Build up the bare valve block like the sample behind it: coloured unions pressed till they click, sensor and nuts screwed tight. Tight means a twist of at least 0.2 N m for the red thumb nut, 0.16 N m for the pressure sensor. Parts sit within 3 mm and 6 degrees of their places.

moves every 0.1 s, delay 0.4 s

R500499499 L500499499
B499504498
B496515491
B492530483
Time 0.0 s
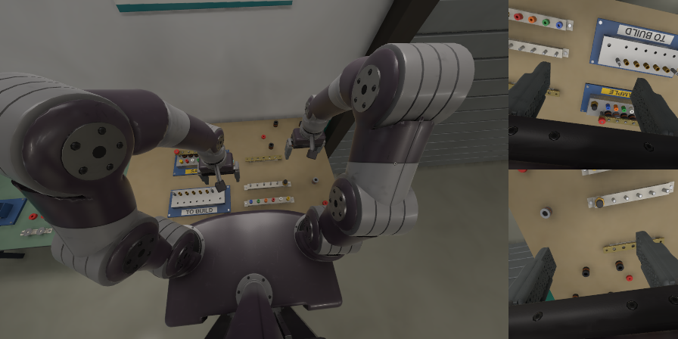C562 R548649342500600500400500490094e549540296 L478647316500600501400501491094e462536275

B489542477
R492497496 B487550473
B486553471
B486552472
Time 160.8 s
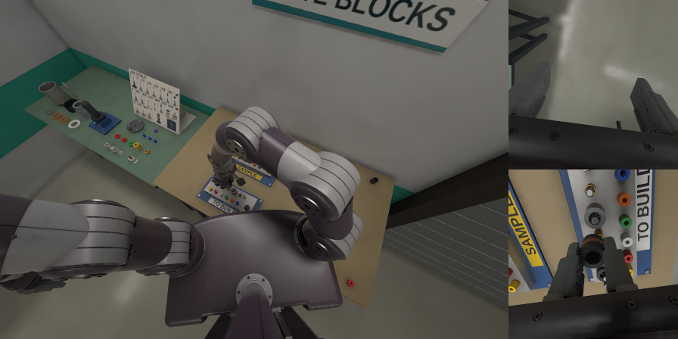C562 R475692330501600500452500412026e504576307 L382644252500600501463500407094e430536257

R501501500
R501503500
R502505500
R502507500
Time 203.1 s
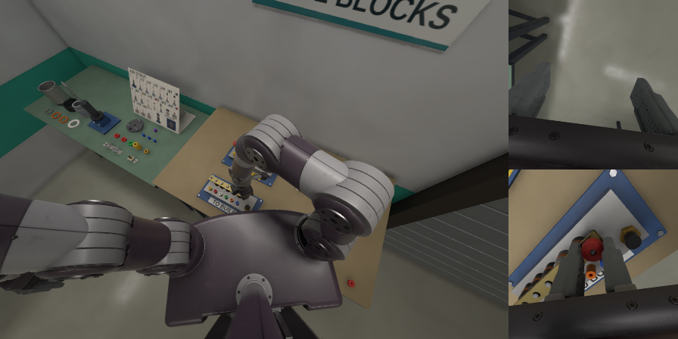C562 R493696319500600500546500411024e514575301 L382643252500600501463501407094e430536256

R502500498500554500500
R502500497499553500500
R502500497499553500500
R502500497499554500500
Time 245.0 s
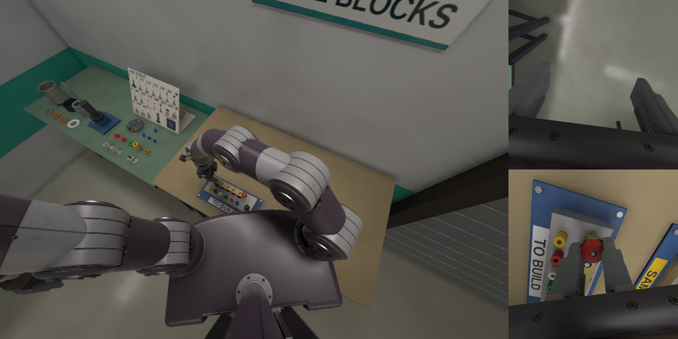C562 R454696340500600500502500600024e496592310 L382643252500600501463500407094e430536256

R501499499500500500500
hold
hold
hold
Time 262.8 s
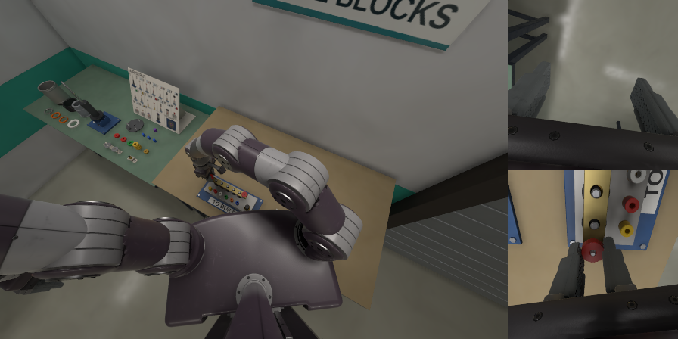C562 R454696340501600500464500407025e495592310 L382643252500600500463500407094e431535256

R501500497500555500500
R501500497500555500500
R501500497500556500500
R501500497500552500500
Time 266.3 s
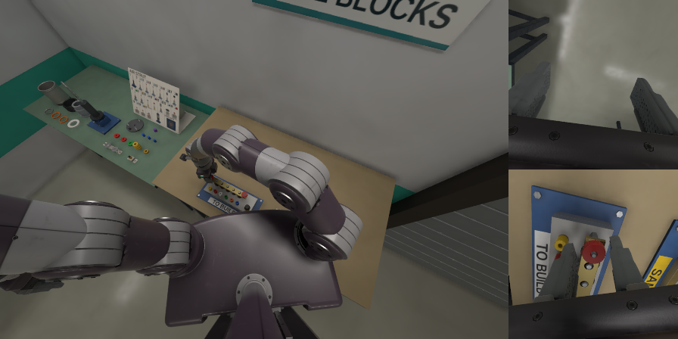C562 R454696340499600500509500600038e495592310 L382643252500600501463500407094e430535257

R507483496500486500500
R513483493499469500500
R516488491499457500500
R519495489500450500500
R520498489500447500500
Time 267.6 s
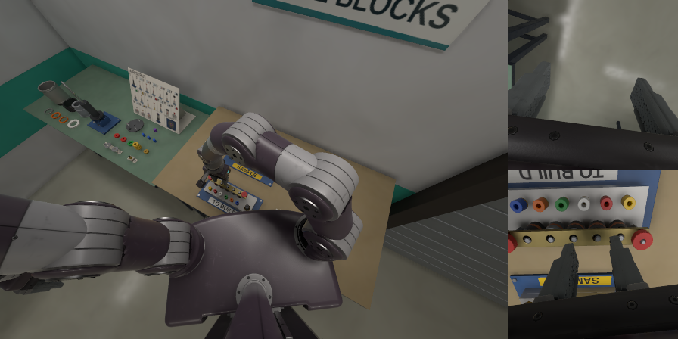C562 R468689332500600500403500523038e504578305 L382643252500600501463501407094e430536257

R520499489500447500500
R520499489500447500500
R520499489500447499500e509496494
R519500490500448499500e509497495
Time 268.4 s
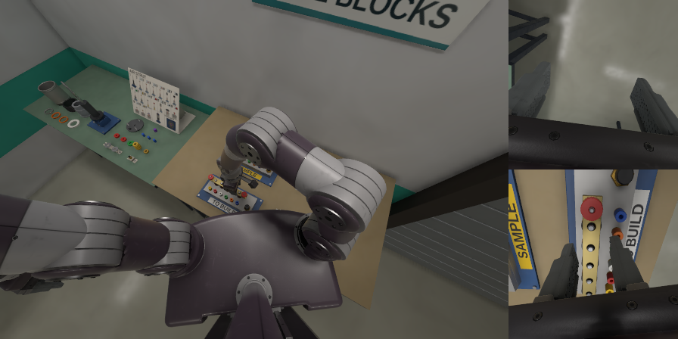C562 R484688323500600500473500404038e512570301 L382642252500600501463501407094e430536257

R504515499500492500500
R502509500
hold
hold
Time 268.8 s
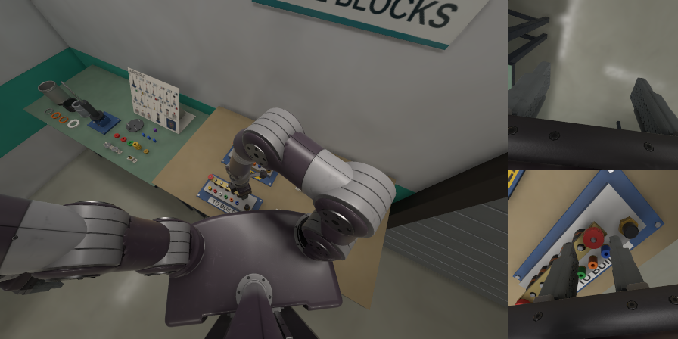C562 R492691319500600501549500413038e514570300 L382642252500600501463501407094e430535257

R501500500
R501501501
hold
R501499501
hold
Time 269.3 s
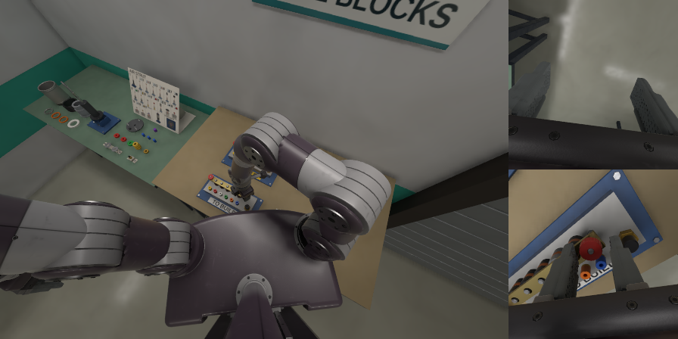C562 R493696318501600501555500416038e513574301 L382642252500600501463501407094e430535257

hold
R501500500500524500462
R501500500500548500500
R501500500500555500500
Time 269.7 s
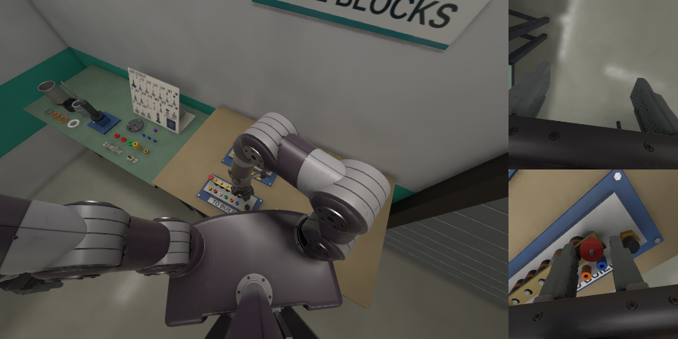C562 R493696319501600501555500416038e513574302 L382642252500600501463501407094e430536257

R502500499499556500500
R502500499499555501500
R502500498500555500500
R501500498500556500500
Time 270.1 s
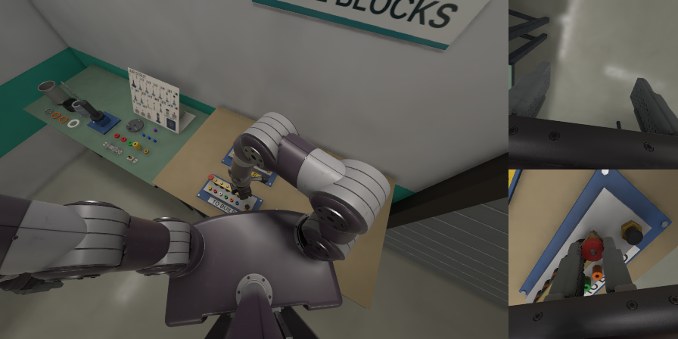C562 R493696319501600501522501402025e513574302 L382642252500600501463501407094e430536257

R501500498500556500500
R501500498499555500500
R501500498499556500500
R501499498500557500500
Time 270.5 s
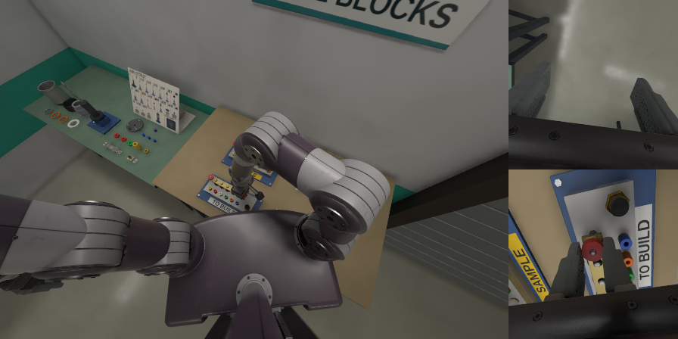C562 R493696319500600500441500419024e513574302 L382642252500600501463500407094e430535256

R501499498500556500500
R500499498500556500500e502501498 Le500499500
R500499498500552501500
R500499499500532501500
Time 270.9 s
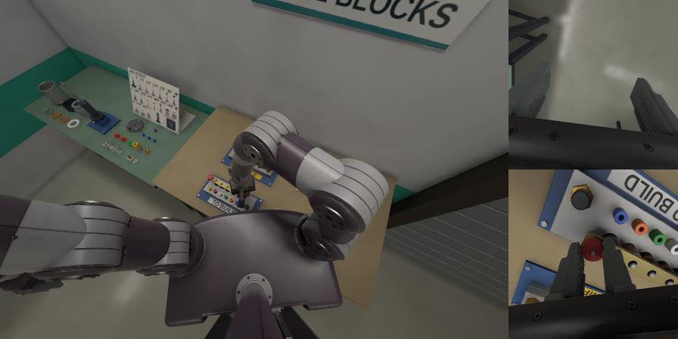C562 R493696319500600500400500493024e512574302 L382642252500600500463500407094e430536256

hold
R501499500500503500500
hold
hold
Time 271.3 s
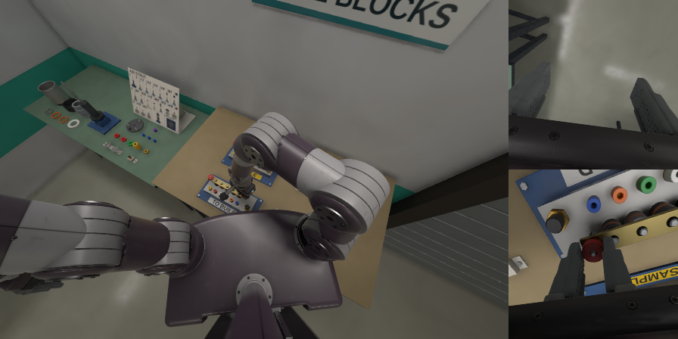C562 R493696319500600500426500568025e513574302 L382643252500600501463500407094e430536256

R501500500500515500500
R501500500500529500500
R502500500500534500500
R502500499500531500500
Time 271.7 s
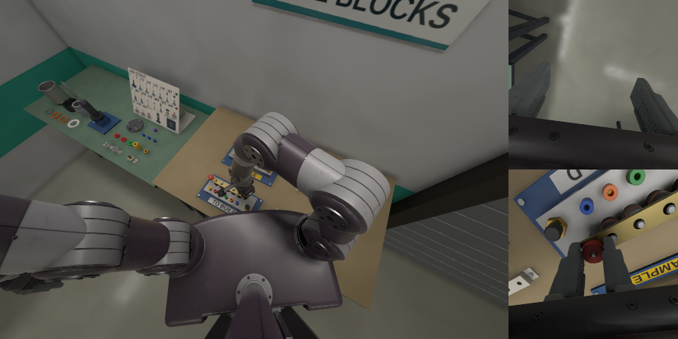C562 R493696319500600500433500575025e513574302 L382643252500600501463501407094e430536257

R502500499500518500500
R502500499500508500500
hold
hold
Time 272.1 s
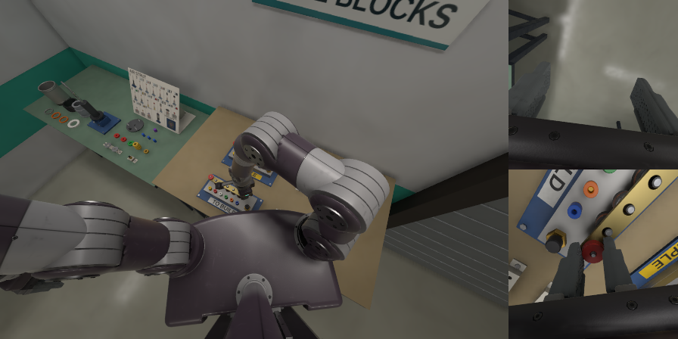C562 R493696319500600500468500595025e513574302 L382643252500600501463501407094e430536257

R502500499500501500535
hold
hold
hold
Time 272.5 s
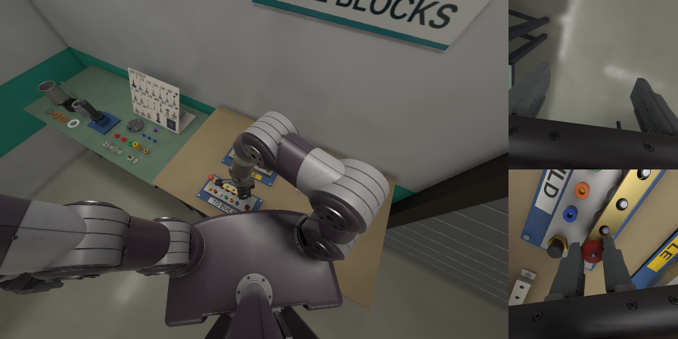C562 R493696319499600500478500598025e513574302 L382643252500600501463500407094e430536256

R500497500
R500487500
R502475500
R510460498
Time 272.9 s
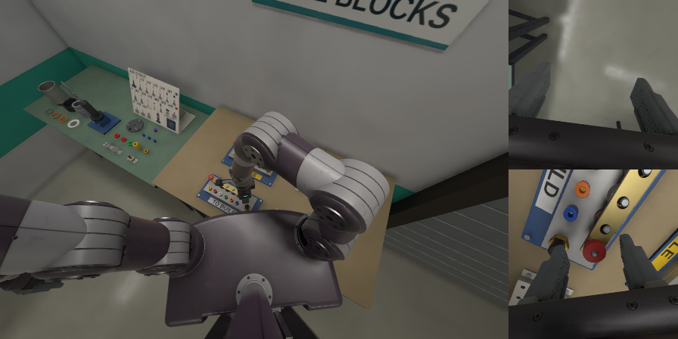C562 R493696319500600500479500598060e513574302 L382643252500600501463501407094e430536257

R520449495
R532453491
R541462489e530464483 Le500500500
R536473491e521470490 Le500500499
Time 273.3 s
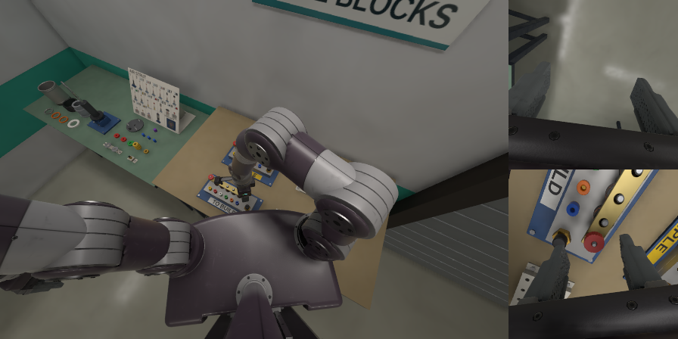C562 R494688319499600500479500598060e515570300 L382643252500600500463500407094e430536256

R525483494e514482493
R513492498e506493496
Re500499500
hold
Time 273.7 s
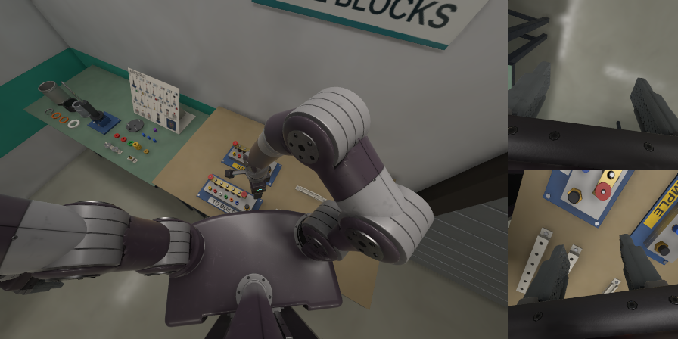C562 R508669315499600501479499598060e529552291 L382642252500600501463501407094e430536257

R501499500
hold
hold
hold
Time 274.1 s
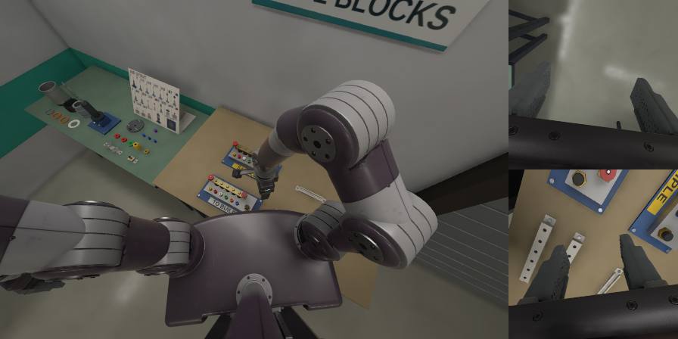C562 R512667314499600500479500598060e533548289 L382643252500600501463501407094e429536257

hold
hold
hold
hold
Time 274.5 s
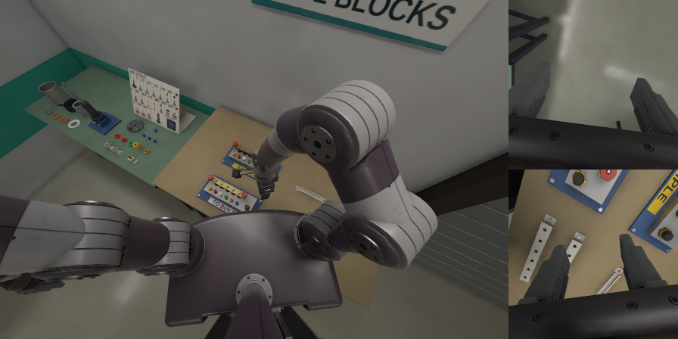C562 R512667314500600500479500598060e533548289 L382643252500600501463501407094e429536257

hold
hold
hold
hold
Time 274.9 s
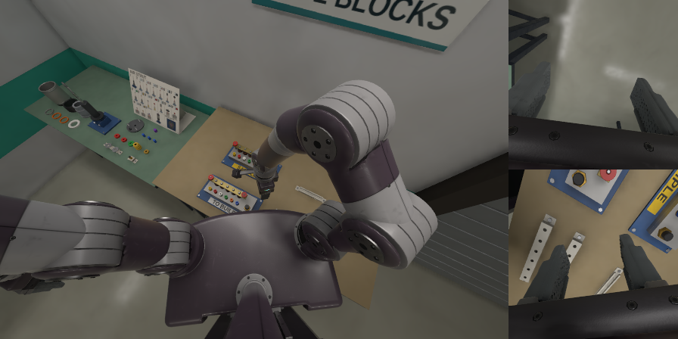C562 R512667314500600500479500598060e533548289 L382643252500600501463501407094e429536257

hold
hold
hold
hold
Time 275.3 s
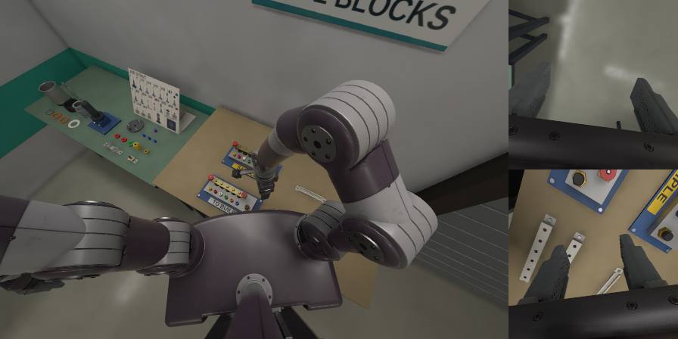C562 R512667314500600500479500598060e533548289 L382643252500600501463501407094e429536257

done
